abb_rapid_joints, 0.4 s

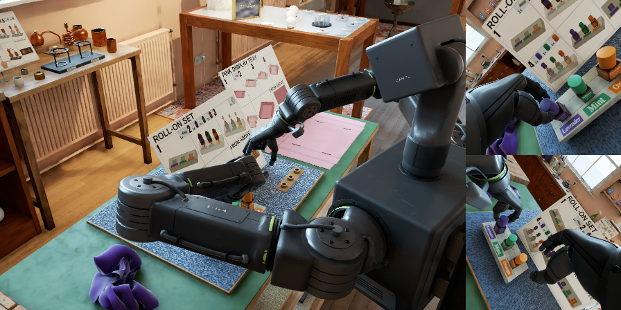R joints 105 46 -101 118 76 -54 39, 492 -78 1071, 0 0 -100, 77 64 0, 41, tips 12 12 105, 20 66 106, 6 67 106, -8 34 55, -18 33 50. L joints 96 35 -109 122 48 -81 105, 480 85 978, 0 0 -100, -99 -16 0, 22, tips 13 -21 105, 20 -55 106, 5 -55 105, -8 -34 55, -18 -32 50. Torso joints 759. Base. Camera -168 626 1678, 63 -57 -52, -67 -74 0
T_ROB_R: MoveAbsJ [104.5,46.4,-101.3,118.0,76.1,-54.0,38.9], vmax, fine, tool0;
T_ROB_R: g_MoveTo 41.4;
T_ROB_R: Set_thumb [12.3,12.5,104.8];
T_ROB_R: Set_index [20.0,66.1,105.5];
T_ROB_R: Set_middle [5.7,66.9,105.6];
T_ROB_R: Set_ring [-8.1,34.1,55.3];
T_ROB_R: Set_little [-17.9,32.5,50.0];
T_ROB_L: MoveAbsJ [95.9,34.5,-108.8,122.3,48.3,-81.4,104.9], vmax, fine, tool0;
T_ROB_L: g_MoveTo 21.6;
T_ROB_L: Set_thumb [12.5,-21.0,104.7];
T_ROB_L: Set_index [20.3,-55.2,106.0];
T_ROB_L: Set_middle [4.9,-55.4,105.5];
T_ROB_L: Set_ring [-8.2,-34.1,55.3];
T_ROB_L: Set_little [-17.9,-32.4,50.2];
Set_torso [758.8];
Set_base [0.0,0.0,0.0];

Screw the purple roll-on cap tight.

T_ROB_R: MoveAbsJ [104.3,46.4,-101.5,118.1,75.7,-53.8,39.0], vmax, fine, tool0;
T_ROB_R: g_MoveTo 41.6;
T_ROB_R: Set_thumb [12.5,12.5,104.8];
T_ROB_R: Set_index [20.0,66.3,105.5];
T_ROB_R: Set_middle [5.6,66.9,105.5];
T_ROB_R: Set_ring [-8.2,34.1,54.9];
T_ROB_R: Set_little [-17.7,32.5,50.0];
T_ROB_L: MoveAbsJ [99.2,36.6,-113.3,123.3,47.2,-71.8,97.6], vmax, fine, tool0;
T_ROB_L: g_MoveTo 5.1;
T_ROB_L: Set_thumb [13.9,-32.5,101.9];
T_ROB_L: Set_index [19.4,-47.4,104.2];
T_ROB_L: Set_middle [4.9,-50.5,104.2];
T_ROB_L: Set_ring [-8.2,-34.1,53.3];
T_ROB_L: Set_little [-17.4,-32.4,48.7];
Set_torso [761.1];
Set_base [0.0,0.1,0.0];
